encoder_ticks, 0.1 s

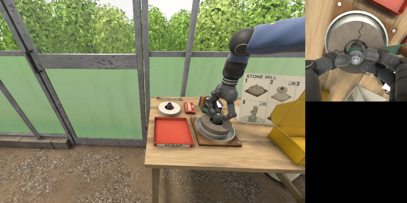R joints 131 42 -126 115 -73 25 132, 690 -271 920, -1 -1 -100, 91 41 -1, 23, tips 0 -23 159, 15 22 160, -15 22 160. Torso joints 495. Base. Head 7 32. Camera 144 5 1332, 84 10 -54, 12 -99 0
3544,2525,618,3352,1217,2327,3553,23,0,-23,159,15,22,160,-15,22,160,495,0,0,2048,2126,2417

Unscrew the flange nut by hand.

3544,2526,618,3352,1217,2327,3553,17,0,-18,159,15,17,160,-15,17,160,495,0,0,2048,2126,2417
